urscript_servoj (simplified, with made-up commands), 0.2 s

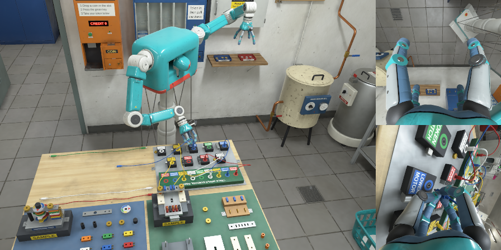R joints 12 34 -62 113 -20 -82 131, 377 -212 70, 70 -18 -69, 29 -81 51, 2, tips 0 -2 120, 12 0 121, 0 13 121, -6 0 122. L joints 65 96 -29 111 -64 116 -49, 327 425 533, 0 0 -100, 0 -100 0, 126, tips 0 73 123, 73 0 123, 0 -73 123, -73 0 123. Torso joints 660. Base. Camera 1131 -1393 1267, -45 66 -60, 81 59 4
right: servoj([0.2100, 0.5915, -1.0763, 1.9805, -0.3537, -1.4356, 2.2832])
right: rq_move(252)
right: set_thumb([0.000, -0.002, 0.120])
right: set_index([0.012, 0.000, 0.121])
right: set_middle([0.000, 0.013, 0.121])
right: set_ring([-0.006, 0.000, 0.122])
left: servoj([1.1348, 1.6727, -0.4984, 1.9323, -1.1249, 2.0204, -0.8577])
left: rq_move(0)
left: set_thumb([0.000, 0.073, 0.123])
left: set_index([0.073, 0.000, 0.123])
left: set_middle([0.000, -0.073, 0.123])
left: set_ring([-0.073, 0.000, 0.123])
set_torso([0.660])
set_base([0.000, 0.000, 0.0000])

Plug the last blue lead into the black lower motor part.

right: servoj([0.2082, 0.5921, -1.0748, 1.9796, -0.3512, -1.4312, 2.2853])
right: rq_move(255)
right: set_thumb([0.000, 0.018, 0.104])
right: set_index([-0.017, 0.000, 0.098])
right: set_middle([0.000, -0.016, 0.099])
right: set_ring([0.026, 0.000, 0.092])
set_base([0.000, 0.000, 0.0001])
